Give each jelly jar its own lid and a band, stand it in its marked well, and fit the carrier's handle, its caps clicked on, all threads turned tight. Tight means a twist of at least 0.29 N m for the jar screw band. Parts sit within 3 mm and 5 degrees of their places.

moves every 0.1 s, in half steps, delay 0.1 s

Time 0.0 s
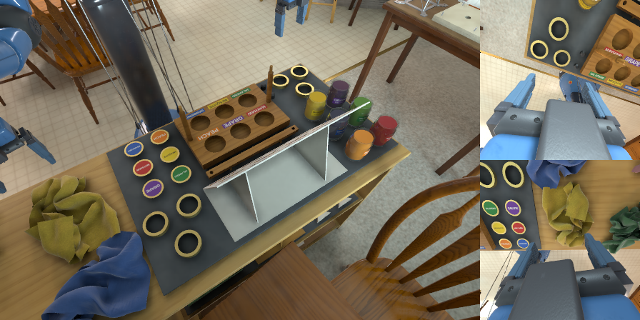C557 R380616319500600500426500433094e365578395 L537621459500600500426500433094e470584498

hold
B502502499
B506509495
B512517490
B518525486
B524531483
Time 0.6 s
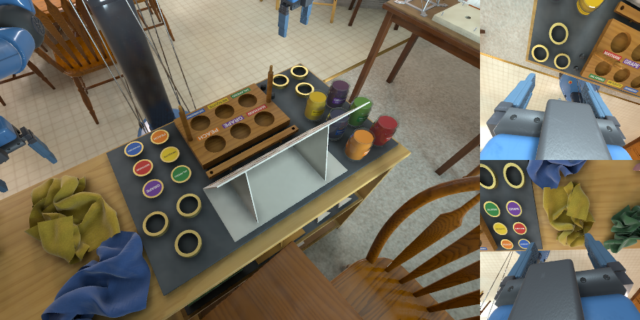C557 R380616320501600500425500434094e368578396 L539620457501600500425500434094e474584497

B528536480
B530539477
B531541476
B531541476
B529539478
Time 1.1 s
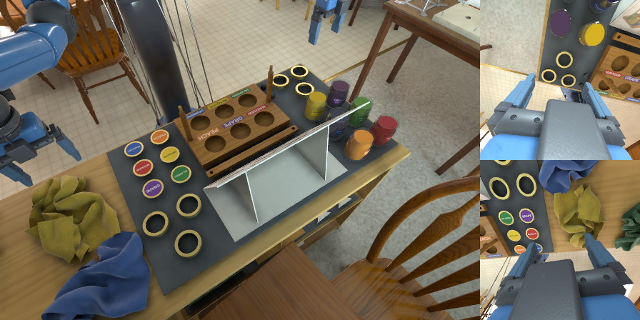C557 R395616322500600500419500441094e385578399 L565621445500600500419500441094e500584491

L498498500 B526535480
B523530482
B518524486
B512517491
B506509495
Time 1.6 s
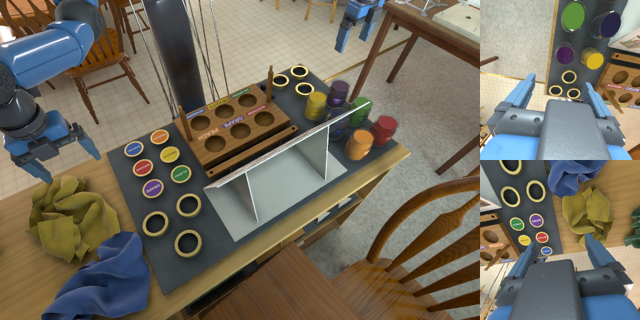C557 R405616323500600500416500446094e401578401 L583621435500600500416500446094e522584484

hold
hold
hold
hold
hold
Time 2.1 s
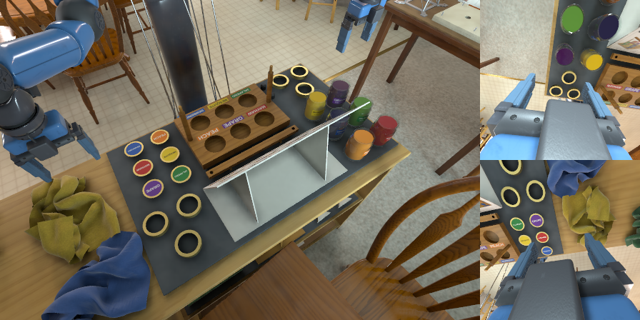C557 R403616324500600500415500447094e403578401 L582620434500600500415500447094e524584483

hold
R502504500 L502506500
R498518500e500518500 L498518500e500518500
R496536502e500536500 L496532502e500536500
R498546502e500544502 L496544500e498544500
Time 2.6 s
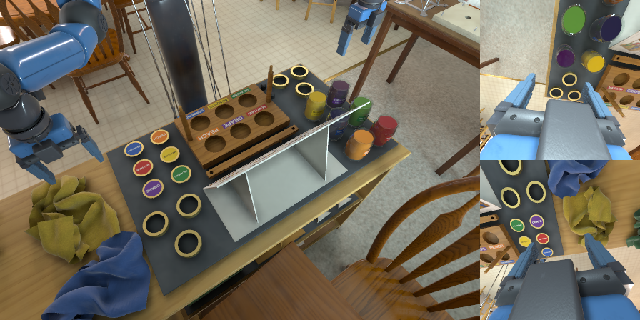C557 R405618324500600500415500447094e403579401 L584623434500600500415500447094e524586483

R500548500e500542502 L500548500e498542500
R502544500e500540500 L502546500e500540500
R502538500e500540500 L502540500e500540500
R500530500e500538498 L500532500e502540498
R498516500e500528496 L498516500e502530498
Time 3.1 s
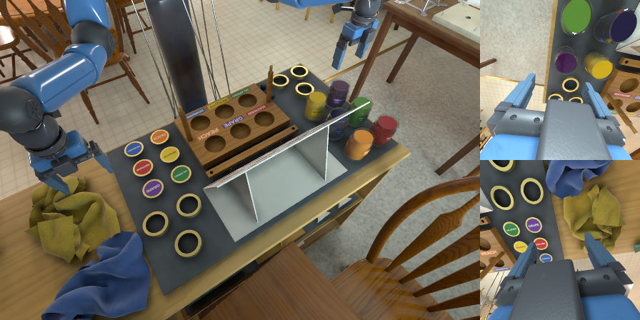C557 R404632324500600500415500447094e403591401 L583636434500600500415500447094e524597484

hold
hold
hold
hold
R505510514500500500484 L503504490498500500490
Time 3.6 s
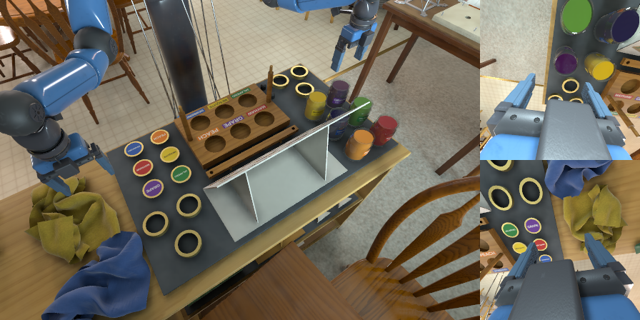C557 R404633324500600500415500447094e403595401 L583637434500600500415500447094e524601483

R508522527 L504506472496502498500
R514536549500498500500 L503510446492504495500
R518548571500496500500 L503514421485504491500
R521556584500496500500 L506518407477504490500
R524556588500496500500 L507518399473506486500
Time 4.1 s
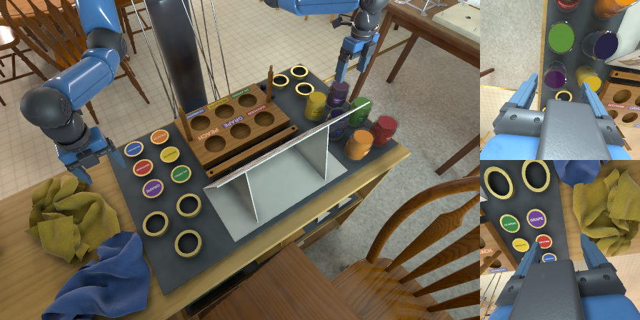C557 R408642337500600500416500445078e404601412 L584640419504600491414499449084e525599479

R524552592500496500500 L507518397471508484500
R524550592500496500500 L507518397471508484500
R524548592500494500500 L507516397471506484500
R524548594502494500500 L507516399473506484500
R522548594502496498500 L506516403477506486500
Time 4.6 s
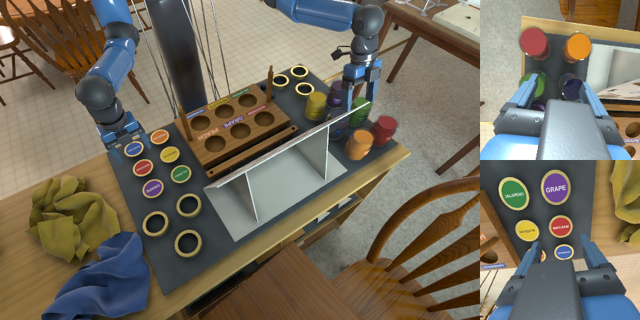C557 R415657362499600499419499441078e404610438 L586646391516592465411498455084e525597473

R522548594500496498500 L505514413481504488500
R524546590500496500500 L505508437487504491500
R521542582500496500500 L503504462492502495500
R515530561 L503502484
R509520537 L500500496
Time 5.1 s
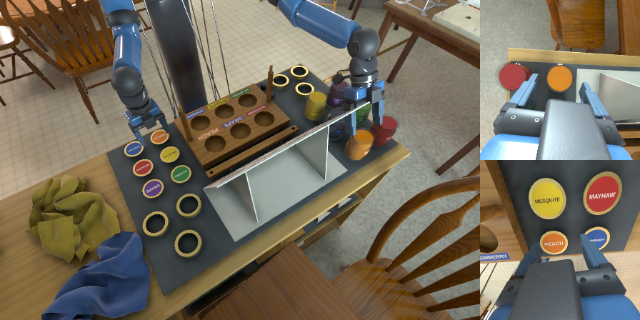C557 R421669387500600499421499439078e399610462 L587649373521586453409500458084e527591465

R506510518
hold
hold
hold
hold
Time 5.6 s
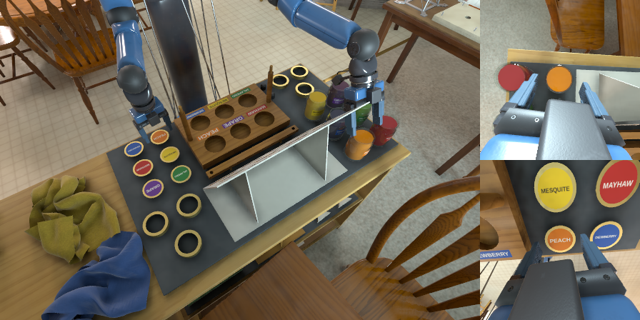C557 R422671390500600500421500439078e397609466 L587649373522586453409500458084e527591464

hold
R498498500
hold
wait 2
L502516496
R500500502 L505532492
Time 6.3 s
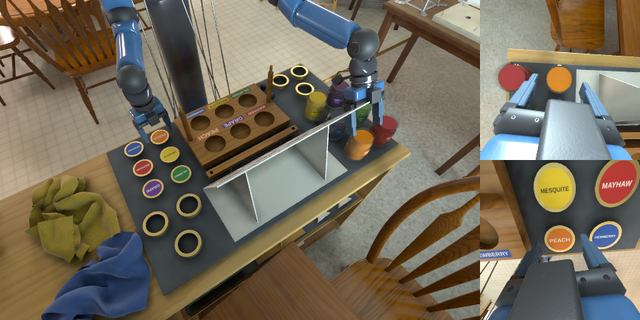C557 R422671390500600500421500439078e397610466 L587649373522586453409500458084e527591465

L505538492
L505538490
L503536492
L503530492
L502522496
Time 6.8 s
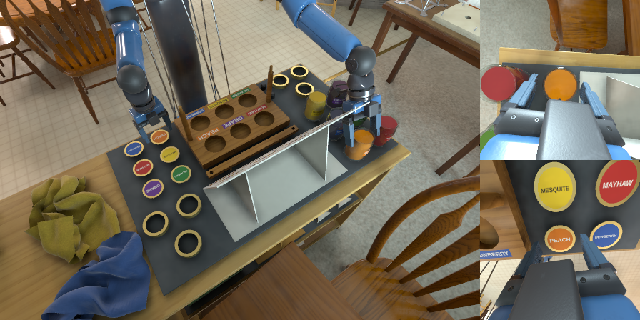C557 R422671390500600500421500439078e397609466 L588659370522586453409500458084e530587460

L502512496
L500506498
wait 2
L500500502500500500460
L500500502500500500460
L500500500500500500460
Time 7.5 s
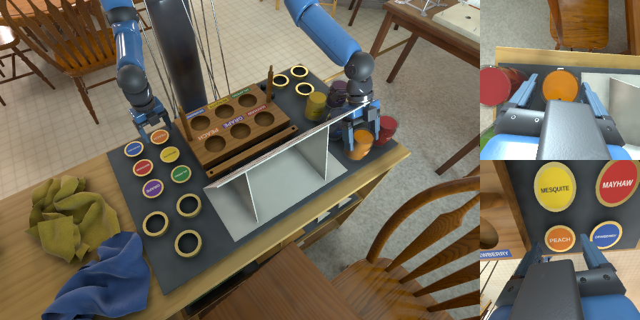C557 R422671390500600500421500439078e397609466 L588663369522586453409500458084e532584457

hold
L500498500500500500460
L500498500500500500490
L500492500500500500490
L500478500500500500490
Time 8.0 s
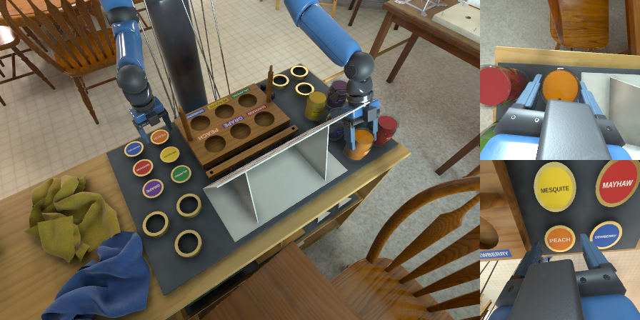C557 R422671390500600500421500439078e397609466 L588663369522586453409500458069e532584457

L500452500
L498424504500502500500
L493406513
L488398523498502500500
L479406534498504500500
